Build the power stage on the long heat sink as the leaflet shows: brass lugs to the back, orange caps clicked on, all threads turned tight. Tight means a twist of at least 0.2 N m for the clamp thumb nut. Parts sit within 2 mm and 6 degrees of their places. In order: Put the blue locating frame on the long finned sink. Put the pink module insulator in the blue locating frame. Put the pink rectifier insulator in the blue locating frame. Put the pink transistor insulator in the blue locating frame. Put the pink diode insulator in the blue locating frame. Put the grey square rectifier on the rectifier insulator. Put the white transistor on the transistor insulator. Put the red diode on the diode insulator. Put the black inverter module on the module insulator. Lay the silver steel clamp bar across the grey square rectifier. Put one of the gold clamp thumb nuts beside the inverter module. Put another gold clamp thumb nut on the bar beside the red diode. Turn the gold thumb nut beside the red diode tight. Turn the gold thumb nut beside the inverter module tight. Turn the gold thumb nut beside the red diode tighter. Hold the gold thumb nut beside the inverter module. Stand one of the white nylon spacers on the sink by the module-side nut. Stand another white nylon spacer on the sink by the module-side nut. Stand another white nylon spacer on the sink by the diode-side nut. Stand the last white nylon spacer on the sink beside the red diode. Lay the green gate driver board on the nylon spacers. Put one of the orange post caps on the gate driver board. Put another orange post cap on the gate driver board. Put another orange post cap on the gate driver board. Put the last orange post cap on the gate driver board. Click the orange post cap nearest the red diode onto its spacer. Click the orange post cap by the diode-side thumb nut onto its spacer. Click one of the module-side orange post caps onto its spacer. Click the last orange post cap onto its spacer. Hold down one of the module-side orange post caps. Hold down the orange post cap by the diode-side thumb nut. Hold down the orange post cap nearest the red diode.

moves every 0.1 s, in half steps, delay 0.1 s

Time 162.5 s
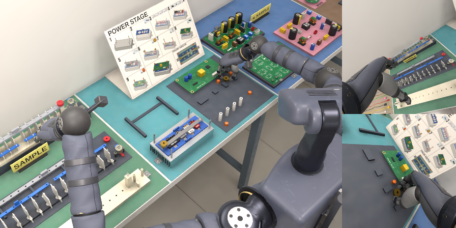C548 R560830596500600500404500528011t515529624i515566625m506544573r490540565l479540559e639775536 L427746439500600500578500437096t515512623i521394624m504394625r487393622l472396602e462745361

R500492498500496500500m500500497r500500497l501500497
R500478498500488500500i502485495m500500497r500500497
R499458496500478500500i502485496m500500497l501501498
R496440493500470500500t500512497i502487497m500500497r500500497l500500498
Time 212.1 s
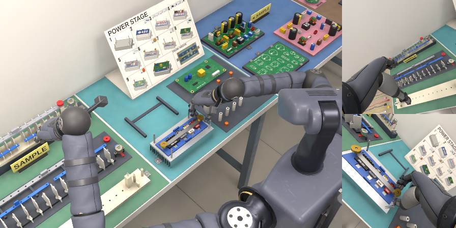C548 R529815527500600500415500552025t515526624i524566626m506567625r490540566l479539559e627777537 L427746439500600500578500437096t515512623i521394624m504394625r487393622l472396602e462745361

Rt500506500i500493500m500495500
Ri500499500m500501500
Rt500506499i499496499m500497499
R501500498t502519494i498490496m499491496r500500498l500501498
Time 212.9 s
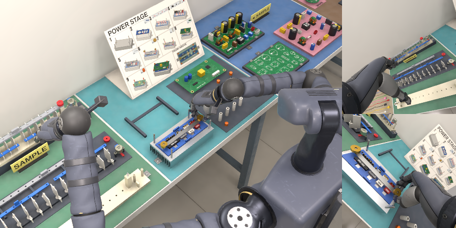C548 R529815527500600500418500557016t514531624i525562626m505562625r490540563l479540556e626777537 L427746439500600500578500437096t515512623i521394624m504394625r487393622l472396602e462745361

R500498500500550500500r500500497l500500498
R500498500500550500500t505524491r500500497l500500498
R500498500500532500500t507526490i496486495m499486494l500500498
Rt509529488i496485494m499484493r500501497l500501498
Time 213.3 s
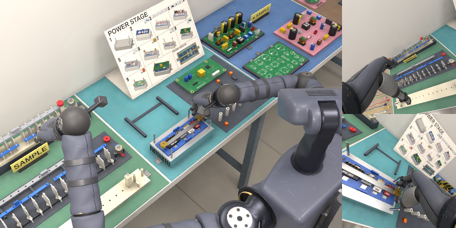C548 R528815527500600500440500580015t511531624i525560625m506563625r491540559l479540553e619780535 L427746439500600500578500437096t515512623i521394624m504394625r487393622l472396602e462745361

Rt510532486i496483493m499483492
Rt510534485i496482493m500482492l500501499
R502498500500502500500r499501499l500501499
R500498500500512500500
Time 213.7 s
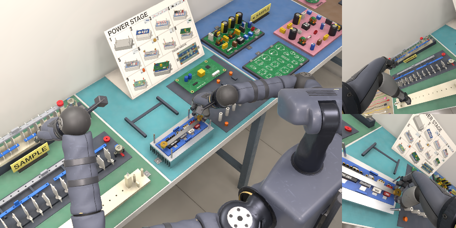C548 R528815527500600500440500580015t512532624i525561626m506562625r490541557l479541552e619780535 L427746439500600500578500437096t515512623i521394624m504394625r487393622l472396602e462745361

R500500500500524500500
R500500500500528500500t510534484i495481492r500501499
R500500500500528500500e472500496
R500500500500528498500
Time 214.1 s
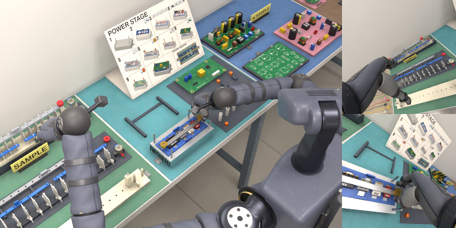C548 R528815527500600500456500590015t513531624i524561626m506562625r490542556l478542551e614781534 L427746439500600500578500437096t515512623i521394624m504394625r487393622l472396602e462745361

R502498500500526498500
R502498500500522500500
R502500500500518500500
R501498498500512500500
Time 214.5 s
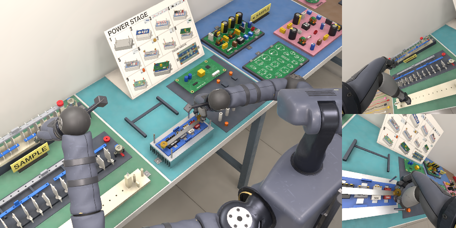C548 R528815527500600500471500596015t513531624i524562626m506562625r490542556l478542551e610782533 L427746439500600500578500437096t515512623i521394624m504394625r487393622l472396602e462745362

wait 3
Rt508526490i498484494m499487494
Rt503509497i499494498m500495498
Rt500499500i500501500m500501500
R500500500t500498500i499503500m501502500
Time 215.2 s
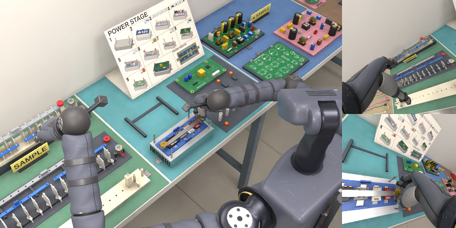C548 R528815527500600500473500596017t513531624i525562626m506563626r490542556l478542551e609782533 L427746440500600500578500437096t515512623i521394624m504394625r487393622l472396602e462745362

Rt500497500i499503500m500503500
Rt500496500i499504500m500504500
Rt501495500i499505499m500506499r500500503l500500503
Rt502497500i500503499m500503499r500499504l500499503
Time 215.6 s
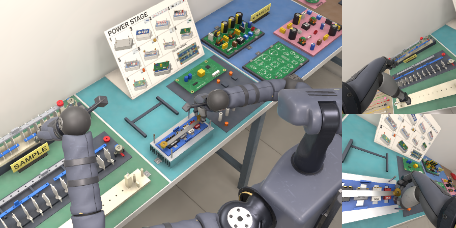C548 R528815527500600500473500596025t513527624i524567626m506567626r490542556l478542551e609782533 L427746439500600500578500437096t515512623i521394624m504394625r487393622l472396602e462745362

Rm500501500r500498507l501498506
hold
R500500500500494500500r500499505l500500503
R500500500500458500500r500500502l500500502
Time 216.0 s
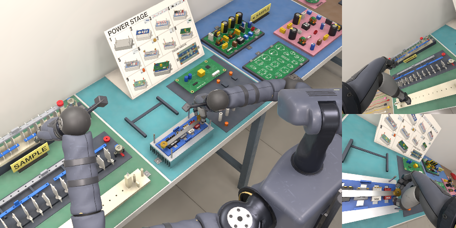C548 R528815527500600500473500596029t515525624i524569625m506569626r490540563l479540557e609782533 L427746439500600500578500437096t515512623i521394624m504394625r487393622l472396602e462745362

R502500500500420500500r500500502
R504500501500402500500e589472520
R504498501500404500500l500499501
R500496502500438502500
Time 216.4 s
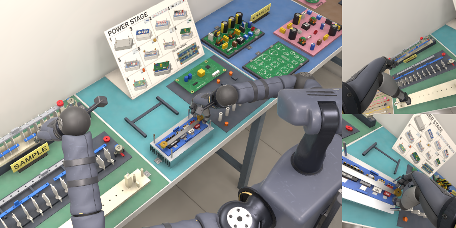C548 R529815527501600500426501567029t515525624i524569625m506569626r490540566l479540559e624777537 L427746439500600500578500437096t515512623i521394624m504394625r487393622l472396602e462745362

R498496500499476502500
hold
hold
Rt500503500i500497500m500495499
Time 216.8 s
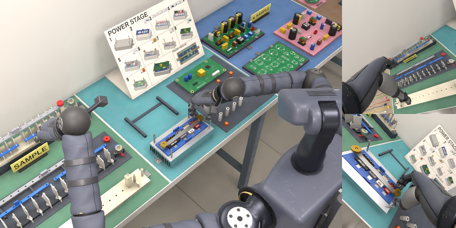C548 R529815527500600500415501552029t515525624i524569625m506569626r490540566l478539559e627777537 L427746439500600500578500437096t515512623i521394624m504394625r487393622l472396602e462745362

Rt500504500i500496500
Rt500504500m500495500
Rt500504500i500496500m500496500
Ri500496500m500501500
